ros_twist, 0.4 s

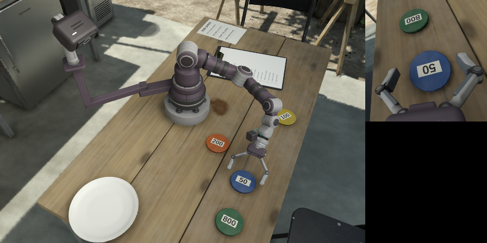R 353 71 34, 54 -61 -57, -75 -66 0, 92. Camera 743 -243 829, -63 19 -76, 30 96 -1

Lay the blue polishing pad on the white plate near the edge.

twist: {linear: {x: 0.001, y: 0.000, z: -0.036}, angular: {x: -0.01, y: 0.00, z: 0.00}}
gripper: {position: 0.052}
